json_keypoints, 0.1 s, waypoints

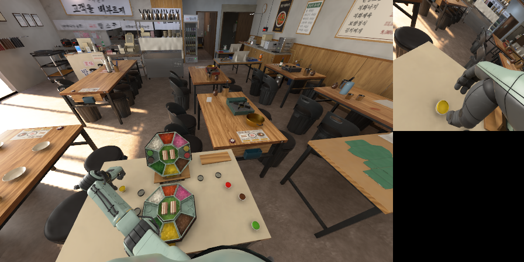R 126 702 911, 0 -1 -100, 72 70 -1, 55, tips 20 19 149, 31 93 150, 8 93 150, -13 49 80. Base. Head 38 40. Camera 97 53 1684, 60 47 -64, 61 -79 0
{"arm": {"points": [126.0, 703.5, 1031.4, 99.6, 675.8, 911.7, 153.1, 727.7, 911.1], "thumb": [19.7, 19.3, 148.7], "index": [30.7, 92.9, 150.1], "middle": [8.1, 93.2, 150.0], "ring": [-13.4, 48.7, 79.6]}, "base": [0.0, 0.0, 0.000], "head": [0.662, 0.698]}

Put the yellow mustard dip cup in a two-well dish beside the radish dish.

{"arm": {"points": [125.2, 706.6, 1031.1, 98.4, 679.9, 911.1, 152.5, 732.4, 911.0], "thumb": [19.9, 18.6, 148.7], "index": [30.8, 93.0, 150.1], "middle": [8.1, 93.7, 150.0], "ring": [-12.8, 48.7, 79.5]}, "base": [0.8, 0.0, -0.001], "head": [0.651, 0.698]}
